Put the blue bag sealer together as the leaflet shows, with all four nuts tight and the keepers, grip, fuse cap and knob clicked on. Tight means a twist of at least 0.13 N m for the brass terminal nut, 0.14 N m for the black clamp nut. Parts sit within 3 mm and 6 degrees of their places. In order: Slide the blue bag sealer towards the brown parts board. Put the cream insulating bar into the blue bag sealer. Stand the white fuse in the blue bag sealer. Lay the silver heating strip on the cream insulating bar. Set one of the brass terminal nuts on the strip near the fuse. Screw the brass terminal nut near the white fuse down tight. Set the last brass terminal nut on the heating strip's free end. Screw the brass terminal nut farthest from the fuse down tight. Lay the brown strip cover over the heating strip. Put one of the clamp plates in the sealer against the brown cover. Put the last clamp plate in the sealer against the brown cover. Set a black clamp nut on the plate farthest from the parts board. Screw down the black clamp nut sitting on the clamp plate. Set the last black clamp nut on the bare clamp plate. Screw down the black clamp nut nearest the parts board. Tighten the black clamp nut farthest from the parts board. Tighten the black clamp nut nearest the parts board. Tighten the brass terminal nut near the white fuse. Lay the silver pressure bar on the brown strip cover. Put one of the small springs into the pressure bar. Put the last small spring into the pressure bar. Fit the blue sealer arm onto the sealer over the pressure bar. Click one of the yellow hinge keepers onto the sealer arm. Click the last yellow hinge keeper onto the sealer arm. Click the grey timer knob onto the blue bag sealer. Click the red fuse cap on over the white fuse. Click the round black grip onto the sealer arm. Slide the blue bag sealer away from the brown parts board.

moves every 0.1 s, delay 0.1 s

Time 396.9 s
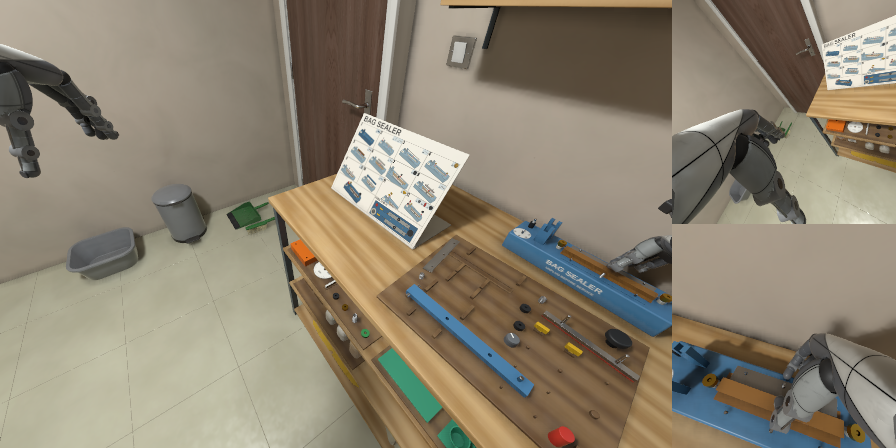C540 R667625363455588517580531551017t516527623i517574624m507547580r489544571e651546257 L403540342500600500495500400104t509510633i525388635m506387635r489387631e350517248

R488469502501494500500
R476463506502487501500
R460468510503478503500
R448478514504471503500
R439491517505467503500
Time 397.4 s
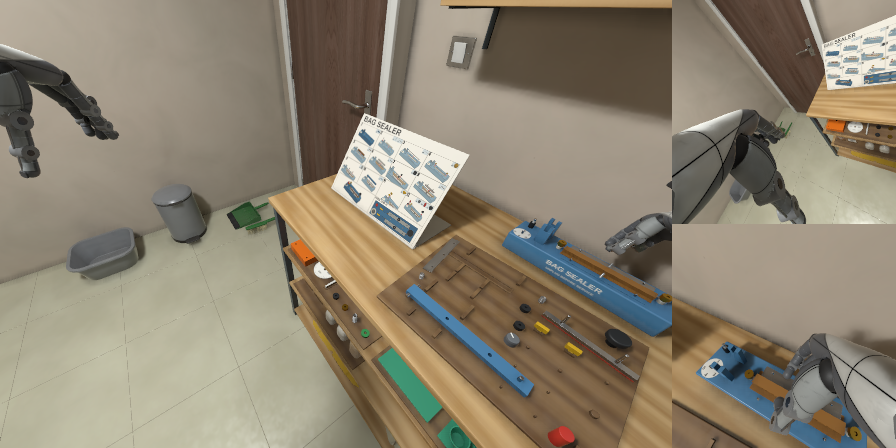C540 R655611366450586510566530569018t516527623i517574624m507547580r489544571e651541256 L403540342500600500495500400104t509510633i525388635m506387635r489387631e351517248

R437500517505466503500e496512523
R437507516506466503500
R437511516507466503500
R437515516508466502500
R437517516508467501500
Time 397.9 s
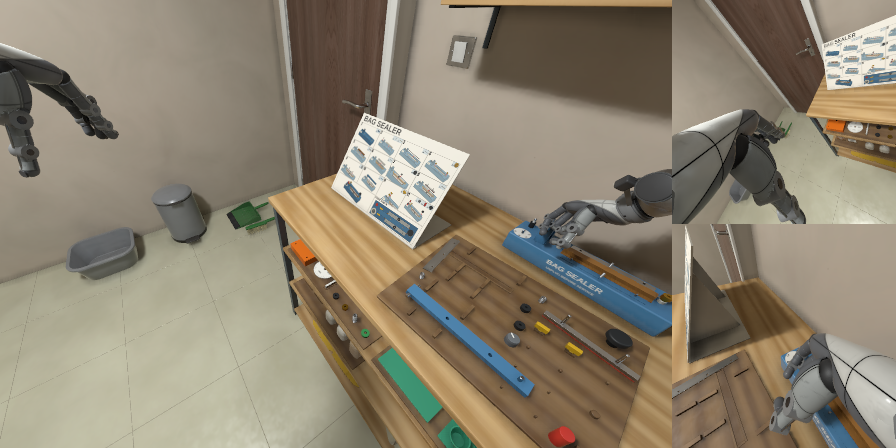C540 R623613374448585487513523596018t516527623i517574624m507547580r489544571e649548267 L403540342500600500495500400104t509510633i525388635m506387635r489387631e350517248

R438519516509468501500
R439520515509469501500e481530539
R439522514509469500500e477529540
R441522513510470499500e474529540
R446523511509473499500e473528535
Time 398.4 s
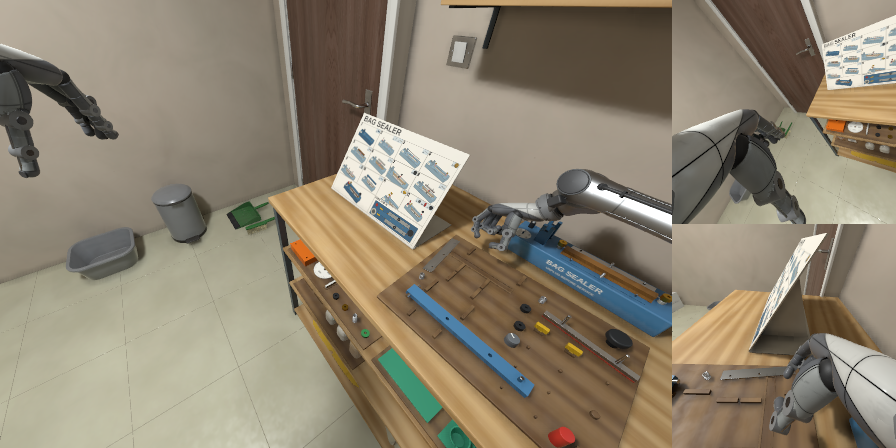C540 R592624381460588473457508590018t516527623i517574624m507547580r489544571e640563285 L403540342500600500495500400104t509510633i525388635m506387635r489387631e351517248

R453521510508477499500
R466517507506483499500
R478513504505489499500
R491506501
R497502499501499500500
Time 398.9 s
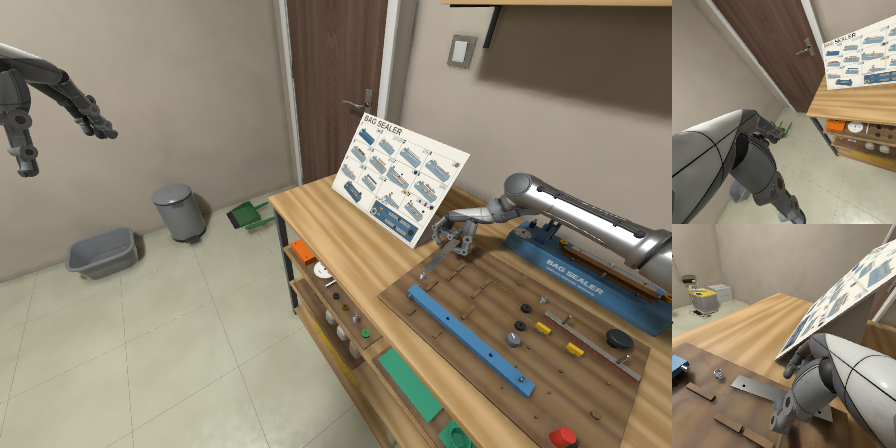C540 R573634385471591472431500572018t516527623i517574624m507547580r489544571e629575299 L403540341500600500495500400104t509510633i525388635m506387635r489387631e351517248

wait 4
R501499499
hold
R501499499
hold
hold
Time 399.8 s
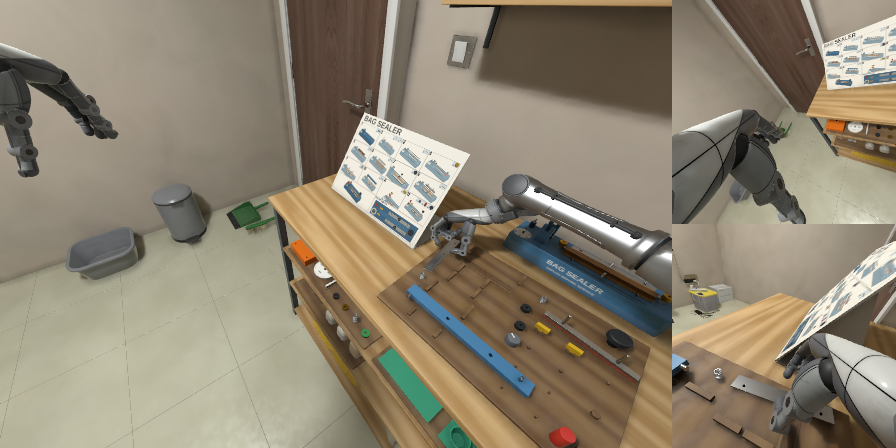C540 R573634385470591472431500572018t516527623i517574624m507547580r489544571e629575299 L403540342500600500495500400104t509510633i525388635m506387635r489387631e351517248

R500502499
R499506499500500499500
R499510499
R500511499
R500510499
R500508499
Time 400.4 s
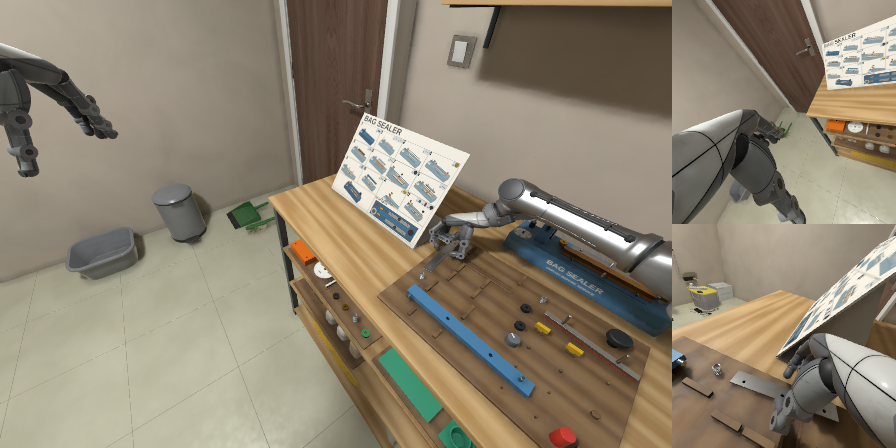C540 R573639385471592472431500572018t516527623i517574624m507547580r489544571e628577299 L403540342500600500495500400104t509510633i525388635m506387635r489387631e351517248

R500504499
R500501499
hold
hold
Rt501504500i501496500
Rt501506500i501494500
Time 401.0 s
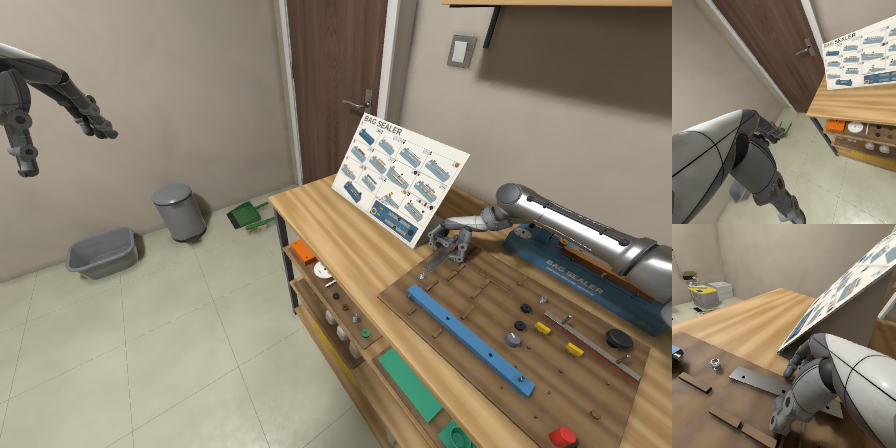C540 R573640385471592472431500572016t516527623i518573624m507547580r489544571e627578299 L403540342500600500495500400104t509510633i525388635m506387635r489387631e351517248

Ri501494500
Rt501505500i500494500
Rt501506500i500494500
Rt500501499i500498499
Rt500506498i501493496m500500499r500500499
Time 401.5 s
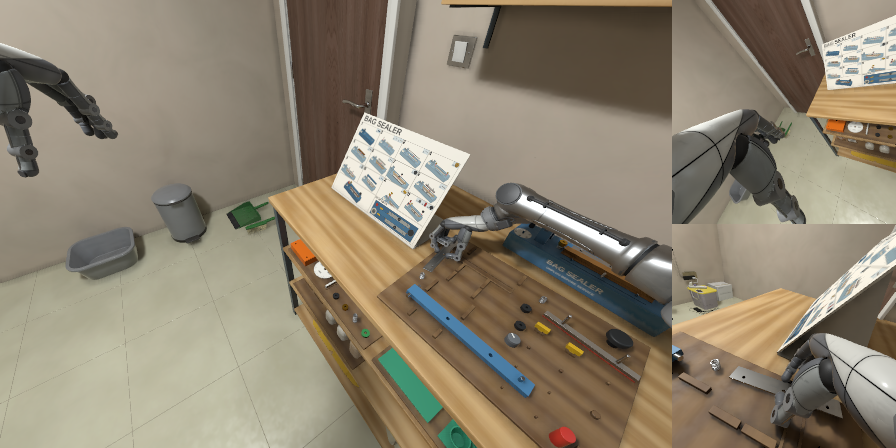C540 R573640385471592472431500572007t517533623i518567625m507547580r489544571e627578299 L403540342500600500495500400104t509510633i525388635m506387635r489387631e351517248

Rt501512496i503487493m500500496r500500497
Rt501516494i503483491
Rt501514496i503485493m500500497r500500497
R500497499t501509497i502490495m500500497r500500497
R500493499t500507498i501492496m500500497r500500497
R500487499t500507498m500500497r500501497
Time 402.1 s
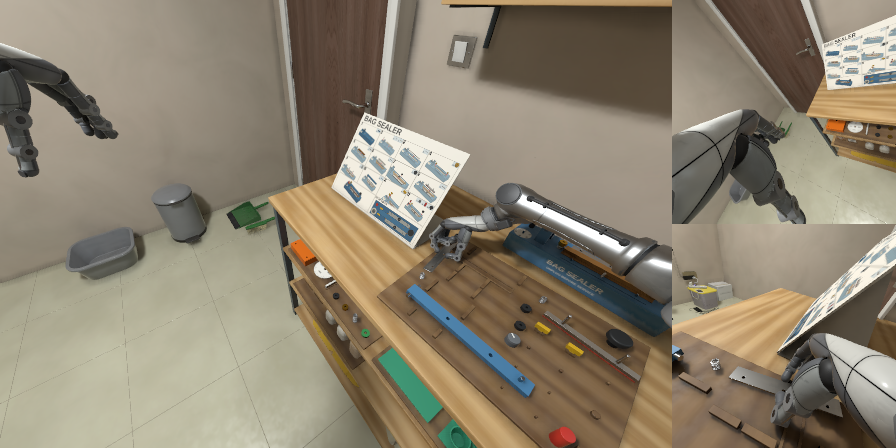C540 R573640385471592472431500572007t517534622i519567624m507547575r489544567e627578299 L403540342500600500495500400104t509510633i525388635m506387635r489387631e351517248

R500483499t500507498m500500497r500501497
R500483499t500507498m500500497r500501497
R500486499
R501491499t500507498m500501497r500501498
R501495499
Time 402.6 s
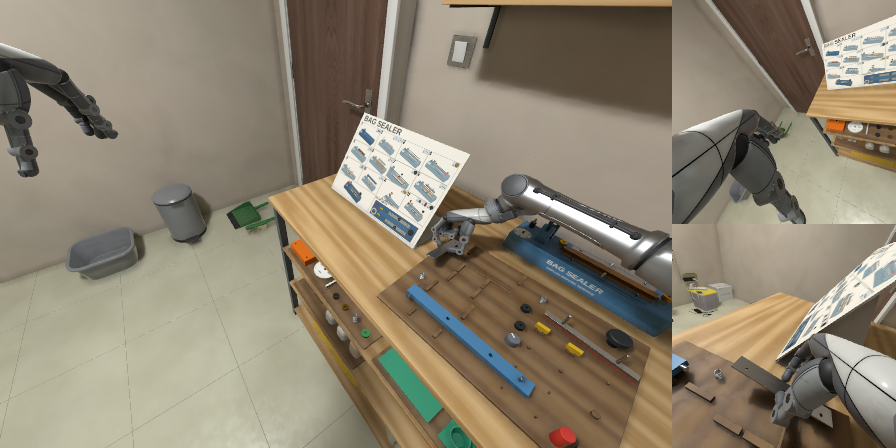C540 R573633385471592472431500572007t517534622i518567624m507547570r489545562e629575299 L403540342500600500495500400104t509510633i525388635m506387635r489387631e351517248

hold
Rt500508497i502490495m500501499r500501499
Rt500510497i502488495
R504497498500502500500t501512496i503486493e501496501
R510494495500506500500t501514495i503485492e508491494
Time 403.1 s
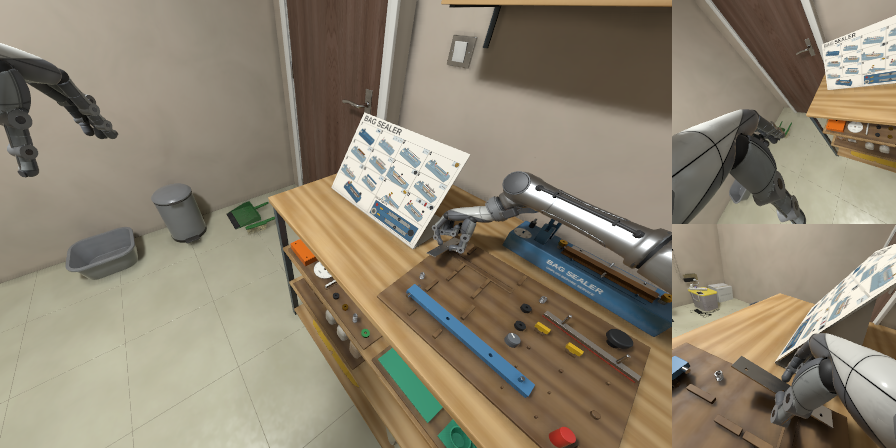C540 R573632385471592472431500572008t517534622i518567624m507549568r489547560e629574299 L403540342500600500495500400104t509510633i525388635m506387635r489387631e351517248

R522489491499512499500t501515495i503483491
R535485486498519497500t501515495
R546483483498526496500t501515495
R553483480498530496500t501515495
R556482478498532495500t501515495
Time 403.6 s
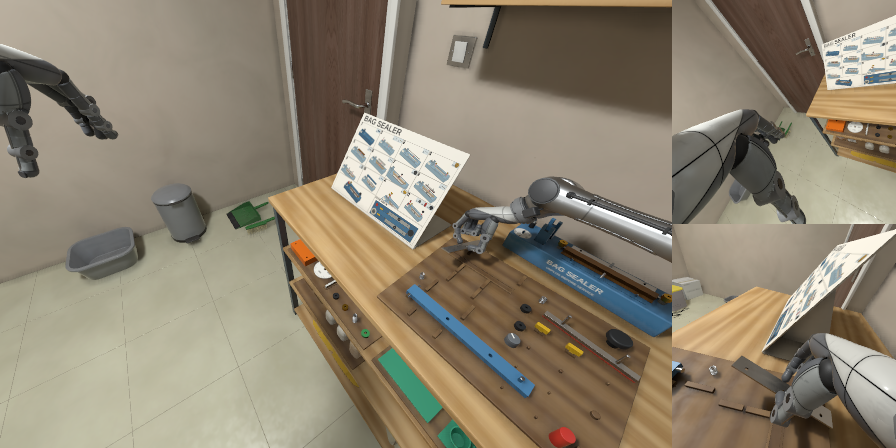C540 R587627381468592478452505588008t517534622i518567624m507549567r489547560e639566287 L403540341500600500495500400104t509510633i525388635m506387635r489387631e351517247

R557484477498533494500t500515495
R557484478499533494500t500515495
R557486478499533493500t500515495
R557487478499533493500t500515495
R556488478500534492500t500515495
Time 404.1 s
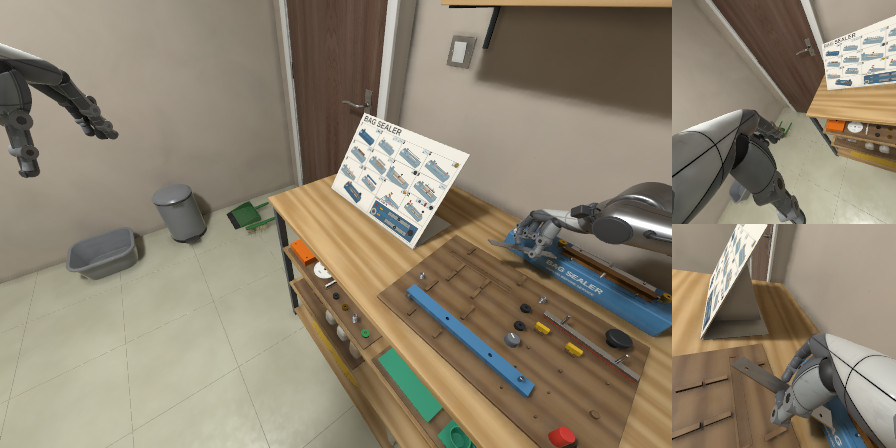C540 R620619370471596496516509598008t517534622i518567624m507549567r489547560e651548260 L403540342500600500495500400104t509510633i525388635m506387635r489387631e351517248

R556491478501534491500t500515495
R556495478501534491500t500515495
R554500479501532491500t500515495
R548507482501528491500t500515495
R536513487501521493500t500515495e500505502
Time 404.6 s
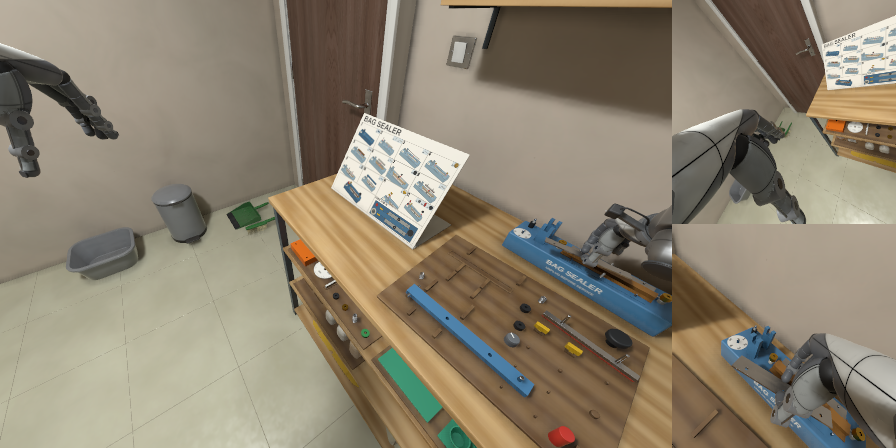C540 R647616361486598510565502576008t517534622i518567624m507549567r489547560e652543251 L403540342500600500495500400104t509510633i525388635m506387635r489387631e350517248

R521516492500512496500t500515495e500507505
R509512496500506497500t500515495
R502506498t500515495
Rt500515495
Rt500515495
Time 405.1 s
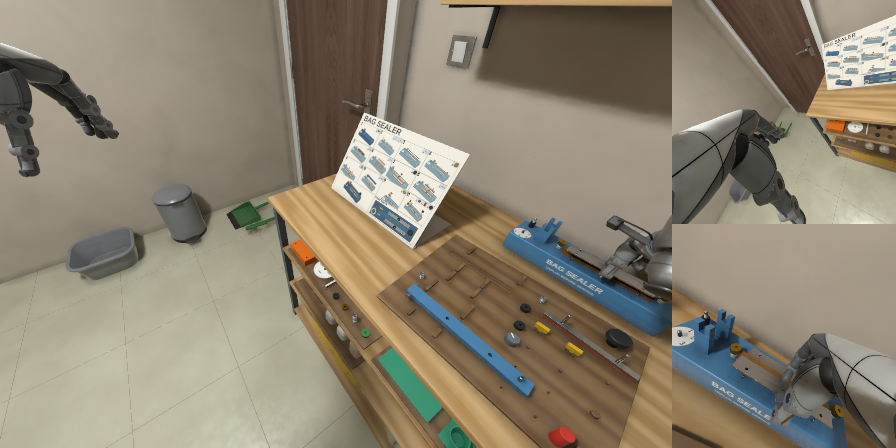C540 R658622358495599513580496560008t517534622i518567624m507549567r489547560e652545251 L403540342500600500495500400104t509510633i525388635m506387635r489387631e350517248

Rt500515495
Rt500515495
Rt500515495
R499499500t500515495
Rt500515495
R499498499t500515495
Rt500515495
Rt500515495
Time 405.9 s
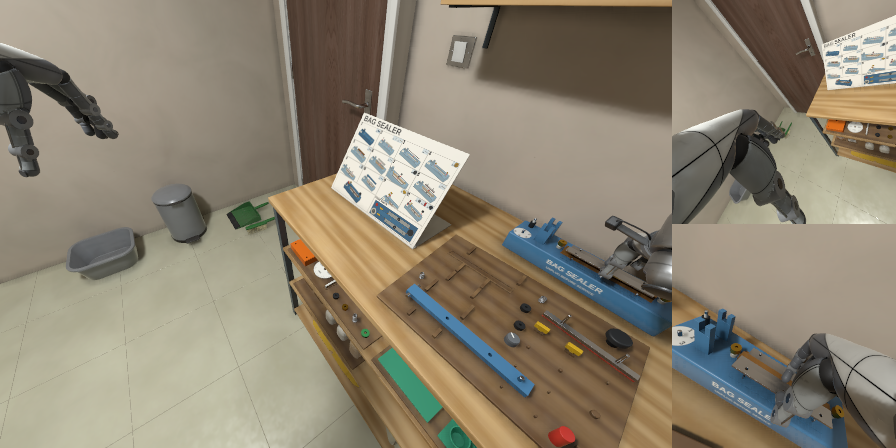C540 R657622358496599513580496560008t517534622i518567624m507549567r489547560e652545251 L403540342500600500495500400104t509510633i525388635m506387635r489387631e350517248

R499499499t500515495
R499502499t500515495
R500505498500499500500t500515495
R500506498t500515495
R500505499t500515495
Rt500515495
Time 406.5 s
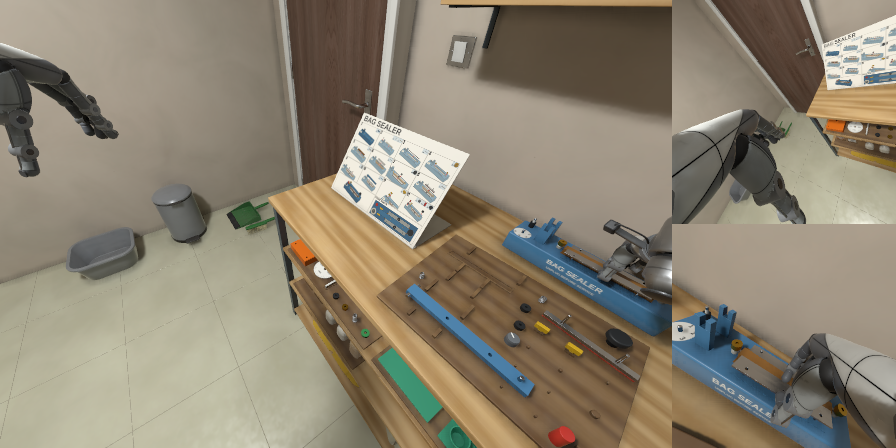C540 R658624358495599513579496561008t517534622i518567624m507549567r489547560e652546251 L403540342500600500495500400104t509510633i525388635m506387635r489387631e350517248

R499500499t500515495
Rt500515495
Rt500515495
Rt500511496i503487493
Rt500504499i501495498
Rt500499500i500501500
hold
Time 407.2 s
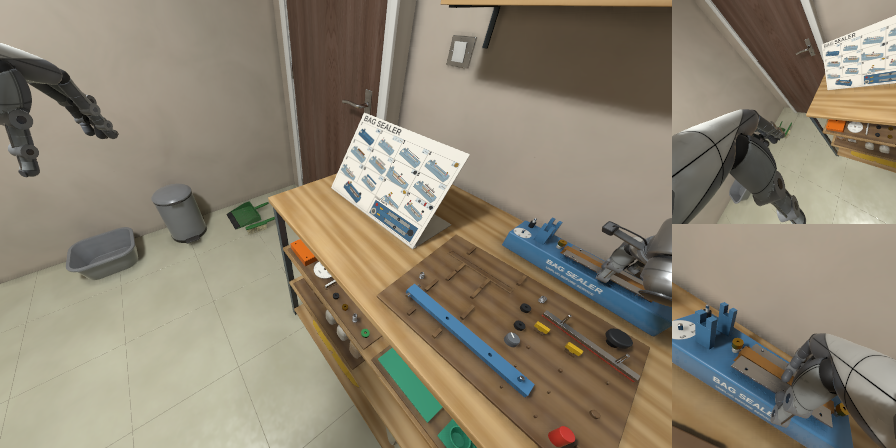C540 R657625358495599513579496561008t517534622i518567624m507549567r489547560e652546251 L403540342500600500495500400104t509510633i525388635m506387635r489387631e350517248

Rt500499500i500501500
Rt500498500i500502500
Rt499496500i499504500
Rt499496500i499505500m500499504r500499503
Rm500498507r500499505
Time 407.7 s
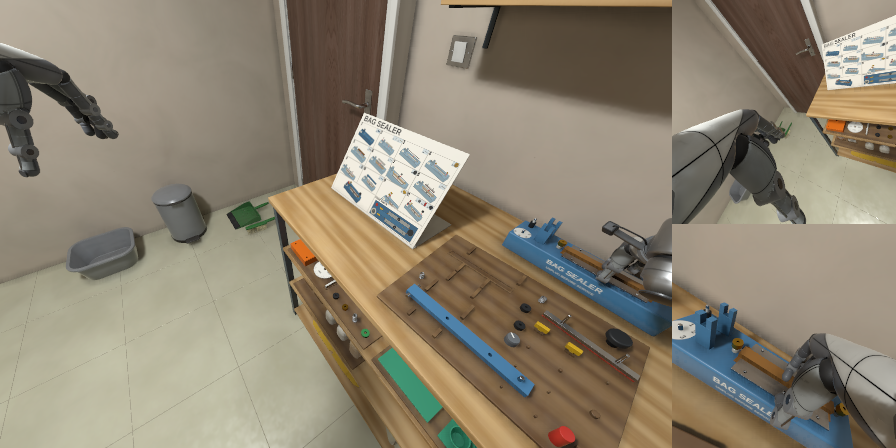C540 R657625358495599513579496561013t516530622i518571624m507549568r489547560e652546251 L403540342500600500495500400104t509510633i525388635m506387635r489387631e350517248

Rt500499500m500498508r500499506
Ri500500499m500500507r500499506
Rm500500505r500499505
Rr500498504
Rm500500502
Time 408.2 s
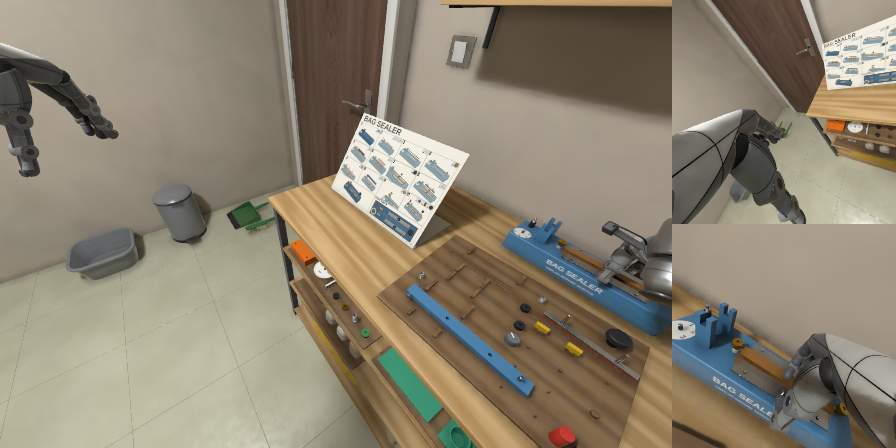C540 R657625358495599513579496561015t516529622i518573623m507547578r489545569e652546251 L403540342500600500495500400104t509510633i525388635m506387635r489387631e350517248

hold
R499498499t500499500i500501500
R496493498
R489487496499501500500
R473489491498503499500
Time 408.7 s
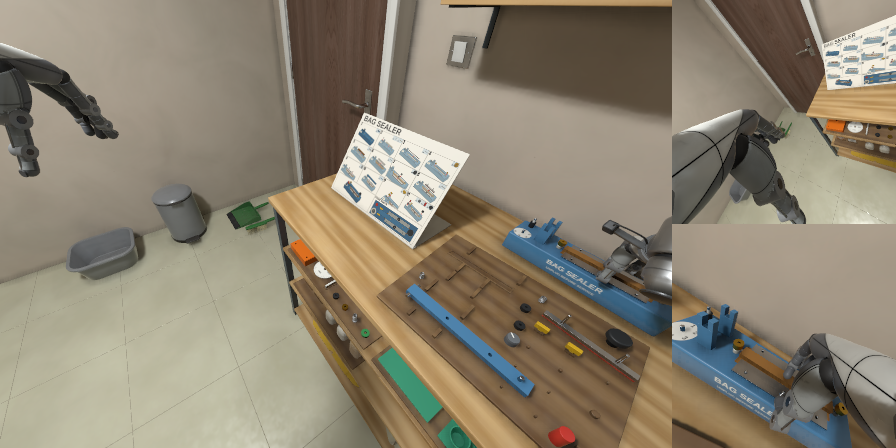C540 R656624357495599513579496561016t516528622i518574623m507547580r489543571e652546251 L403540342500600500495500400104t509510633i525388635m506387635r489387631e350517248

R458496486497505499500
R449504483496506498500
R445508482496507498500
R444512482496507498500
R445514482495506498500
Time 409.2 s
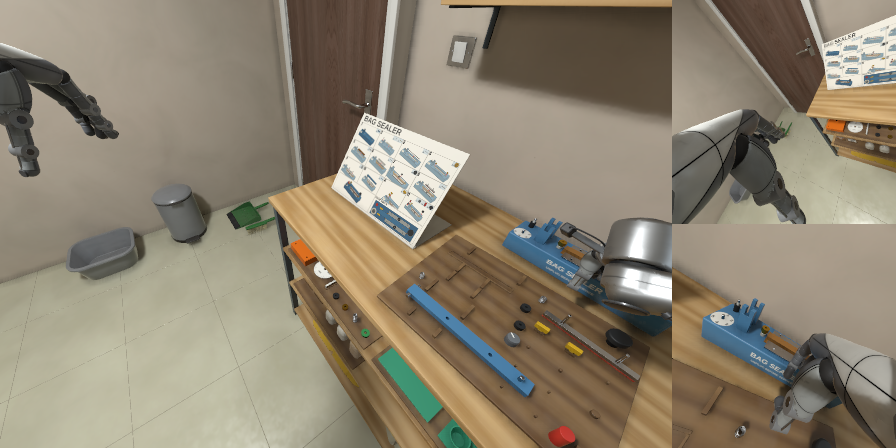C540 R634624349499600508585496553016t516528622i518574623m507547580r489543571e652548254 L403540342500600500495500400104t509510633i525388635m506387635r489387631e351517249

R448516482495506498500e493530530
R453516484496505498500e491530530
R465514488497504499500e492526523
R477513492e493521516
R488508496498501500500e496510510
